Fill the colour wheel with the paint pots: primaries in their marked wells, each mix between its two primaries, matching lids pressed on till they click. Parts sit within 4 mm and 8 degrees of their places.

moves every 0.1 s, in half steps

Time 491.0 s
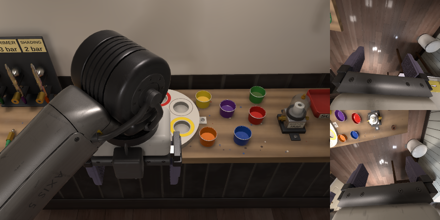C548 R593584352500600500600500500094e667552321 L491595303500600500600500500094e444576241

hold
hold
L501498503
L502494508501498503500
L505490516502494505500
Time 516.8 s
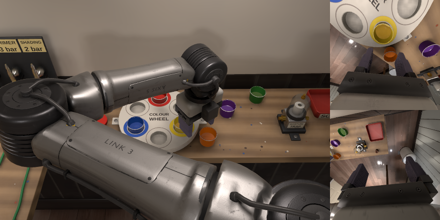C548 R625584384500600500600500504094e701555357 L521644363500600500581500558056e453584318

L556510490500484500500
L526514495500490500500
L508518498
L500516500
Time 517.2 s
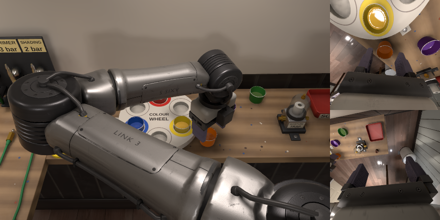C548 R625584384500600500600500504094e701555357 L526647362499600500578500563056e456585324

L500512500
L500506500
hold
hold
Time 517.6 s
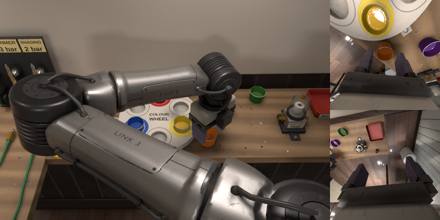C548 R625584384500600500600500504094e701555357 L526648362500600500578500563056e456586324

L500520500500500500493
L500534500500500500484
L500528500
L500510500
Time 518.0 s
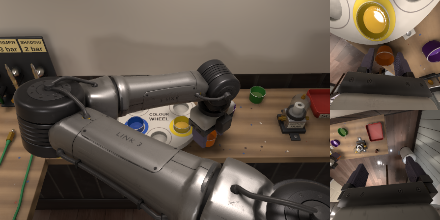C548 R626584384500600500600500504094e701555357 L527653362500600500578500563046e457588325

hold
hold
hold
hold
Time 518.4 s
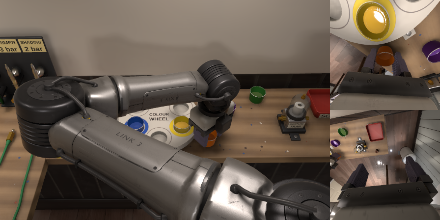C548 R625584384500600500600500504094e701555357 L527653362500600500578500563041e457588325

hold
L498482499501506498500
L496462502499514497500
L488446519500518500500
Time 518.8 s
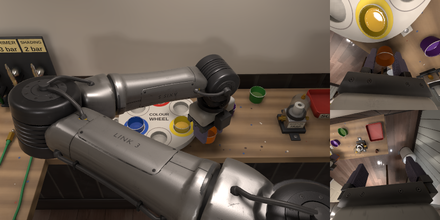C548 R625584384500600500600500504094e701555357 L526648362501600500582499558041e456587323

L479444538500522500500e497470498
Re501498498 L461460563500522500500e500474500
L446480584500524500500
L441502591499522502500
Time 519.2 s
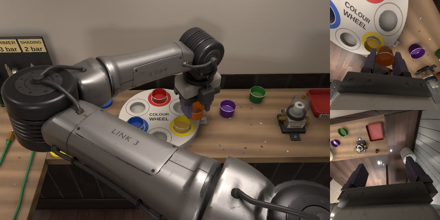C548 R625584384500600500600500504094e701554357 L517641377501600500590499544041e456582323

L447512585500520500500
L464526562500516500500
L479532534502512501500
L493524512
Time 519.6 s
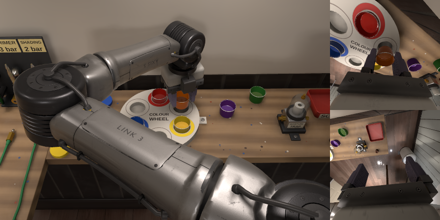C548 R625584384500600500600500504094e701554357 L510647388500600500594500534041e458584327

L498510503
L500502500500500500500
L500500500
hold
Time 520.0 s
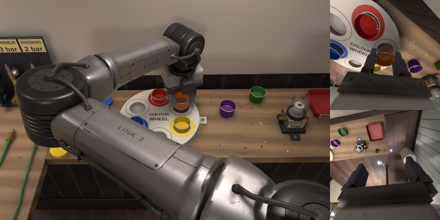C548 R625584384500600500600500504094e701554357 L510647388500600500594500534041e458585327

hold
hold
L500512500
L503524499
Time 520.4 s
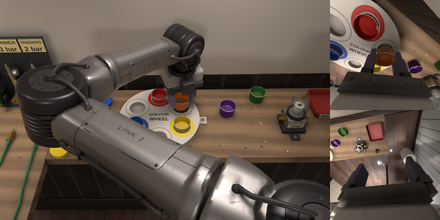C548 R625584384500600500600500504094e701554357 L510648388500600500594500534041e458585327

L503528499
L502522501500500500511
hold
L498504499
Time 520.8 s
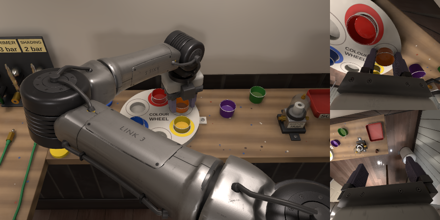C548 R625584384500600500600500504094e701554357 L511652388500600500594500534047e459587328

hold
hold
hold
hold
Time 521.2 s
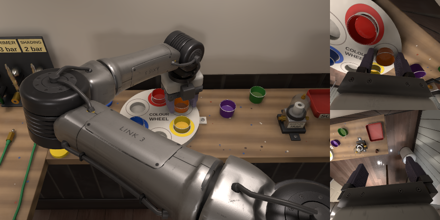C548 R625584384500600500600500504094e701554357 L510652388500600500594500534052e459587328

hold
hold
hold
hold
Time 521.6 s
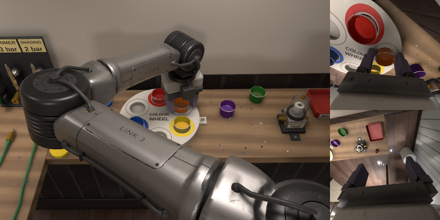C548 R625584384500600500600500504094e701554357 L510652388500600500594500534052e459587328

hold
L500484500500504500504
L504468500500508500500
L520460505500512500500e505480510
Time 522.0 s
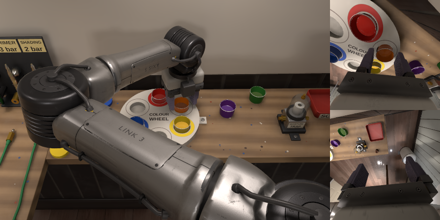C548 R625584384500600500600500504094e701554357 L511648388500600500595500530052e458586327

L543466510500514500500e519482526
L573478515500514500500e536486548
L596488520500514500500
L608496523500516500500
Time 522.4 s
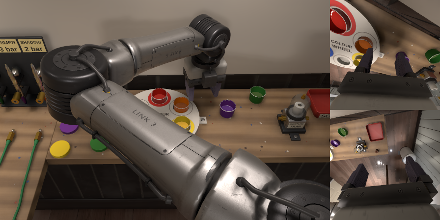C548 R625584384500600500600500504094e701554357 L527644391500600500598500520056e465583336

L610500524500516500500
L611500522500516500500
L609500521500516500500
L607500521500514500500e578500560
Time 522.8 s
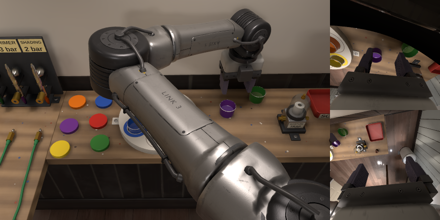C548 R625584384500600500600500504094e701554357 L550644396500600500600500509056e480584351

L599502519501512498500e578500553
L576506514501512498500e561500538
L550510510500510500500
L525514506500506500500
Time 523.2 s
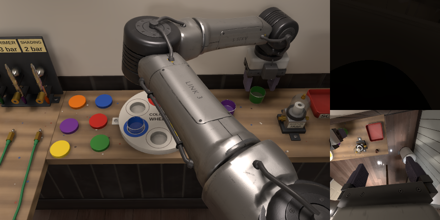C548 R625584384500600500600500504094e701554357 L564645399500600499600500501056e494584359

L508518503
L500518500
L498514499
hold
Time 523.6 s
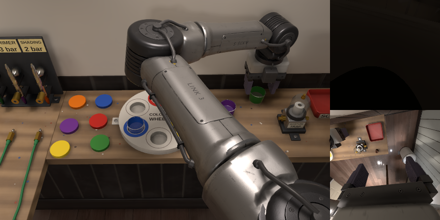C548 R625584384500600500600500504094e701554357 L565649399500600500600500501056e495586360

hold
hold
hold
L500518500500500500493
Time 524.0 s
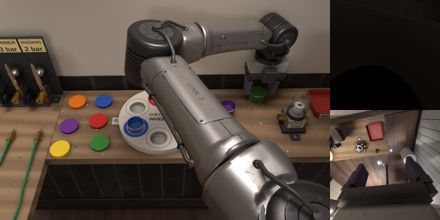C548 R625584384500600500600500504094e701554357 L565649399500600500600500501056e495586360

L500534500500500500484
L500530500
hold
hold
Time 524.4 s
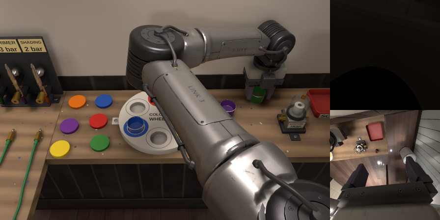C548 R625584384500600500600500504094e701554357 L565653399500600500600500501042e495589360

hold
hold
L500480500
L497460498
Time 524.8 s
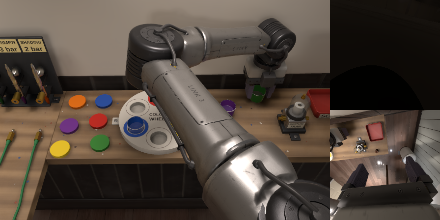C548 R626584384500600500600500504094e701554357 L565651399500600500600500501042e495588360

L482446491
L463448480
L435460464
L412480452
